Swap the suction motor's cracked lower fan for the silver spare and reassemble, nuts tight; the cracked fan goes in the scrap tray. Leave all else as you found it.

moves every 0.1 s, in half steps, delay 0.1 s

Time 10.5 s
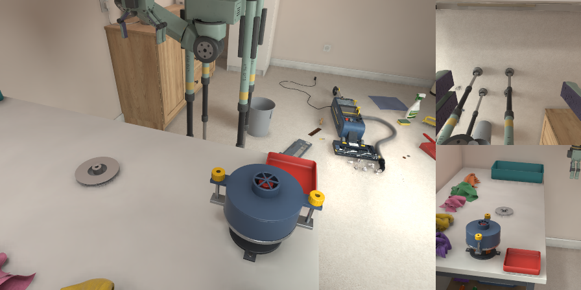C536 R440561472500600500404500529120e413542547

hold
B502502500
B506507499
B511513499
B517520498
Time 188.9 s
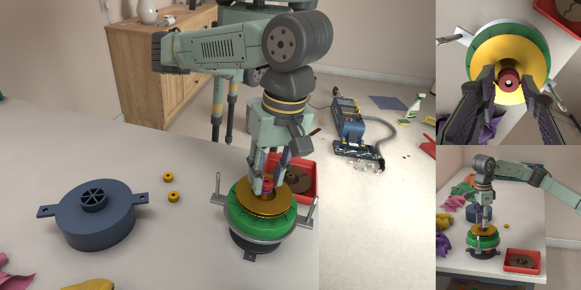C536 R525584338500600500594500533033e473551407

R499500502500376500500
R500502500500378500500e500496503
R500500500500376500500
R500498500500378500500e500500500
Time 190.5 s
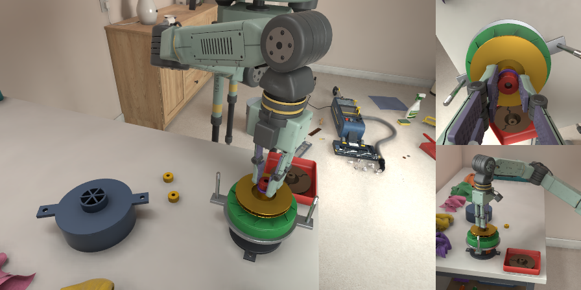C536 R525584338500600500430500571025e473547408

R501500498500624500500
R501500498500622500500
R501500498500626500500e504486505
R501500498500624500500e500494503
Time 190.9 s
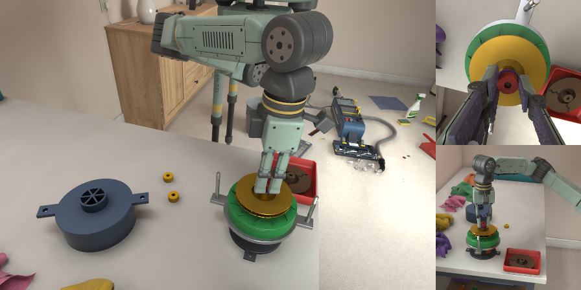C536 R525584339500600500512500599024e474541411

R501500496498622499500e500498500
R501500496497624500500e500500500
R500500497499624502500e498504499
R500500497500626500500e498504499
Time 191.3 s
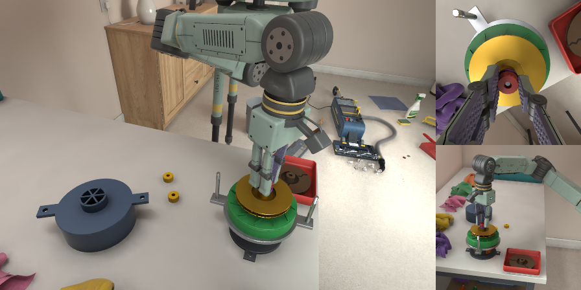C536 R525584339500600500585500553024e474541411

R500500497500622500500e500496503
R500500497499624502500e500502500
R500500497499624502500
R498500499499624502500e498504499
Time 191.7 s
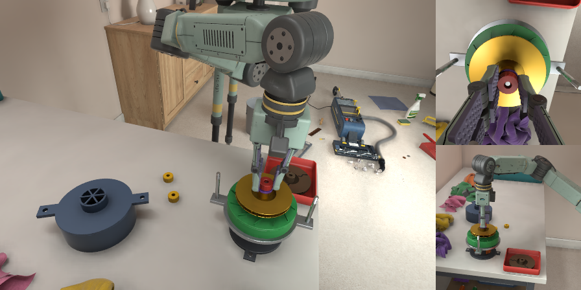C536 R525584338500600501594500467023e474541411

R498500499500622500500
R498500499500624500500e500500500
R498500499500624500500e500502500
R498500499500624500500
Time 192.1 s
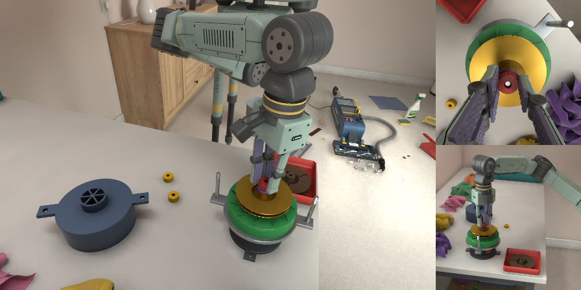C536 R525584338500600500534500406023e475540411

R498500499500618500500
R500500500500602500500e507478508
R500500500500564500500
R500500500500526500500
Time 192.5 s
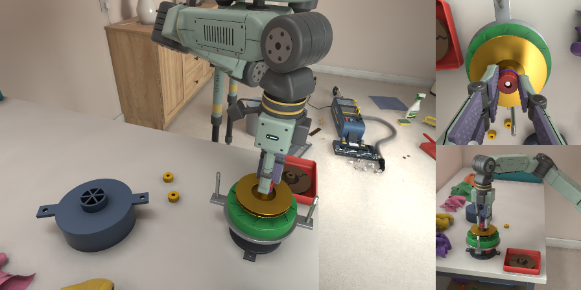C536 R525584338500600500453500412023e475537413

hold
hold
R500500500500456500510
R500500500500412500500
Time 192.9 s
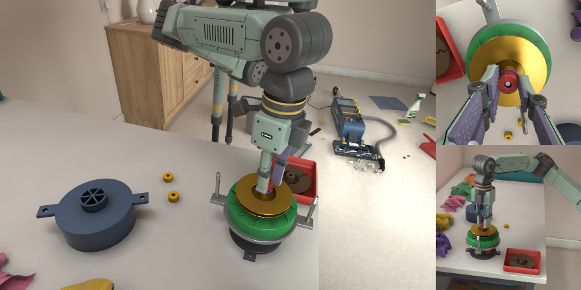C536 R525584338500600500443500418023e475537413

R500500500500386500500
R500500500499380502500
R500500500499376502500
R500500500500374500500
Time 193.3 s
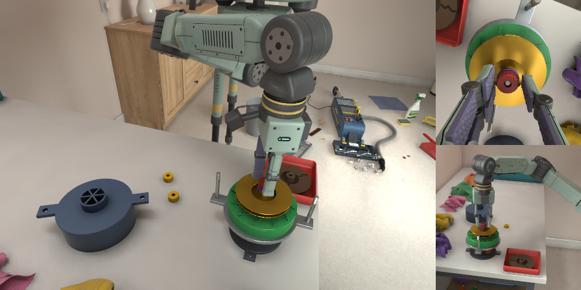C536 R525584338500600500512500401034e474541411

R500500500500374500500
R500500500500376500500
R500500500500378500500
R500500500500376500500
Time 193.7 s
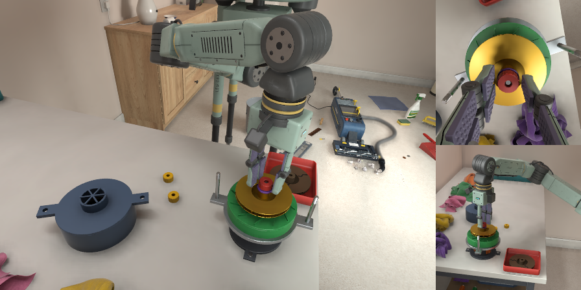C536 R525584338500600500585500448034e473547408

R500500500500374500500
R500500500500374500500e501502498
R500500500500374500500
R500500500499376502500e500498500
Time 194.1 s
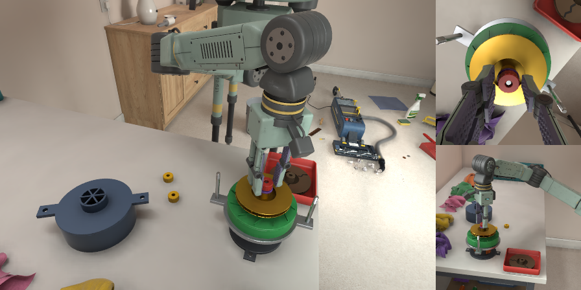C536 R525584338500600500594500535034e473550407

R500502500500376500500e499498502
R500500500500376500500
R500500500500378500500e500502500
R500500500500376500500e500494503
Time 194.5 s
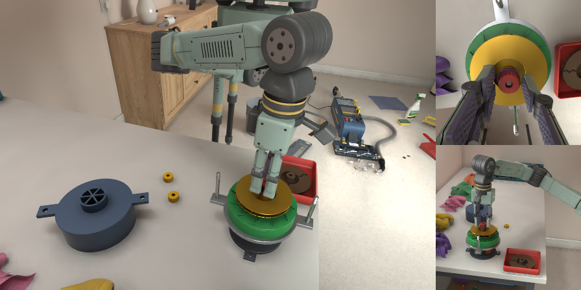C536 R525584338500600500532500595034e473551407

R500500500500376500500
R500500500500376500500e500498500
R500502500500374500500e500494503
R500498500500378500500
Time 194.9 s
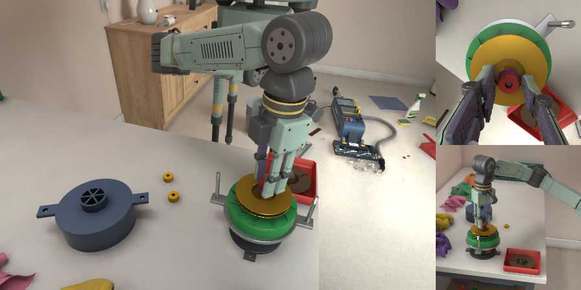C536 R525584338500600500446500584034e473550407

R500500500500382500500e501508496
R500500500500404500481e500490503
R500500500500474500500
R500498500500554500500
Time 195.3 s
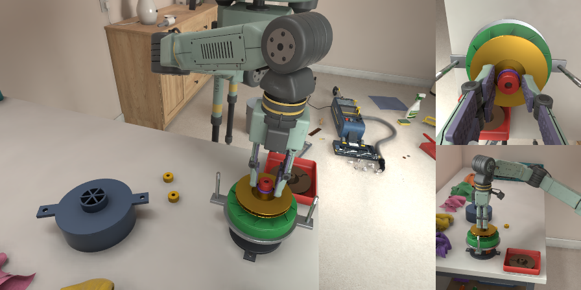C536 R525584338500600500402500519033e473550407

R500502500500602500500
R501500498500616500500
R501500498500620500500
R501500498500622500500e506466515
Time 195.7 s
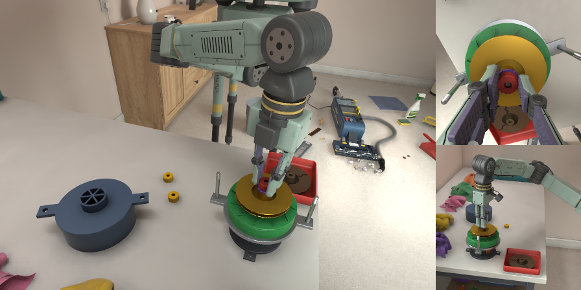C536 R525584338500600500427500569024e473546409

R501500498500618500500
R501500498499622502500e502492504
R502500497499622502500
R502500497500620500500e501500498
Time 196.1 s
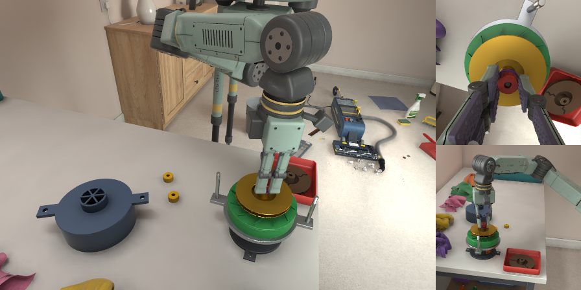C536 R525584339500600500506500600023e474541411

R501500496498620499500e500500500
R501500496498620499500e499500502
R501500496498620499500e498504499
R501500496497622500500
